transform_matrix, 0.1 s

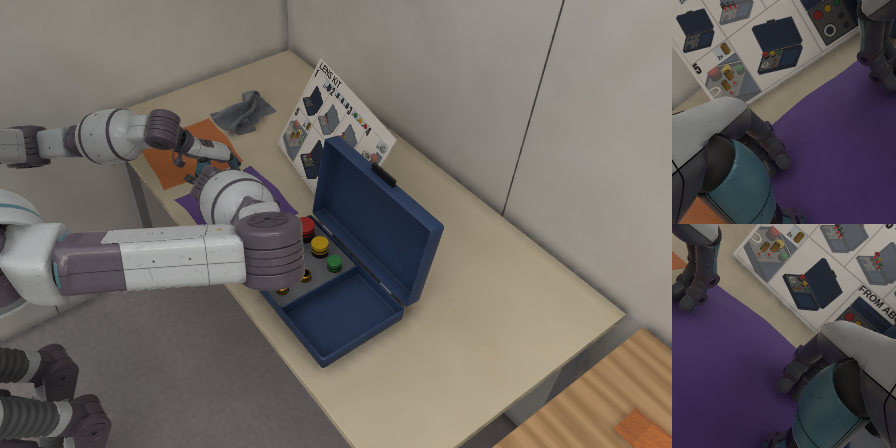R 685 -75 23, 2 0 -100, 99 10 2, 48, tips 22 24 153, 30 92 155, 5 92 155. L 700 117 22, 2 0 -100, -98 18 -3, 48, tips 22 -24 153, 30 -92 155, 5 -93 155. Base. Camera 62 -1129 1263, 46 53 -72, 77 -64 2
right matrix: -0.101 0.995 0.024 0.685 0.995 0.101 -0.001 -0.075 -0.004 0.024 -1.000 0.023; gripper: 0.048; thumb: 0.022 0.024 0.153; index: 0.030 0.092 0.155; middle: 0.005 0.092 0.155
left matrix: -0.177 -0.984 0.025 0.700 -0.984 0.176 -0.003 0.117 -0.002 -0.025 -1.000 0.022; gripper: 0.048; thumb: 0.022 -0.024 0.153; index: 0.030 -0.092 0.155; middle: 0.005 -0.093 0.155
base: 0.000 0.000 0.000

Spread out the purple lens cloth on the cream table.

right matrix: -0.103 0.994 0.025 0.685 0.995 0.104 -0.001 -0.075 -0.004 0.025 -1.000 0.019; thumb: 0.022 0.024 0.154
left matrix: -0.177 -0.984 0.025 0.700 -0.984 0.177 -0.003 0.117 -0.002 -0.025 -1.000 0.019
